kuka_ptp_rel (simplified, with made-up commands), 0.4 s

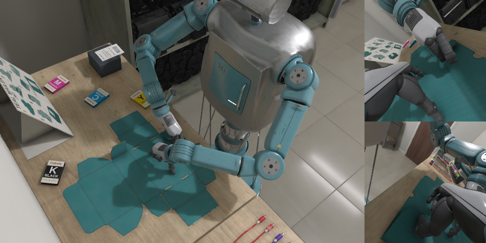R joints 53 28 -67 104 72 -61 -21, 381 2 20, -7 6 -100, 9 99 6, 23, tips 16 21 105, 16 75 107, 6 44 75. L joints 53 26 -57 88 72 -66 -35, 479 52 12, 1 0 -100, -17 99 0, 70, tips 13 10 123, 16 -105 124, 6 -43 74. Torso joints 347. Base. Camera 919 647 1169, -42 -48 -77, -79 61 5

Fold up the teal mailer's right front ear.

R: PTP_REL {A1 -0.67, A2 -0.60, A3 -0.47, A4 -1.15, A5 -0.58, A6 0.82, A7 -0.68}
R: GRIP(25.8)
R: SET_thumb({thumb_x -0.8, thumb_y -2.4, thumb_z 1.3})
L: PTP_REL {A1 0.00, A2 -0.03, A3 -0.01, A4 -0.08, A5 0.02, A6 0.01, A7 -0.05}
L: GRIP(54.7)
L: SET_thumb({thumb_x 2.8, thumb_y 2.1, thumb_z -0.2})
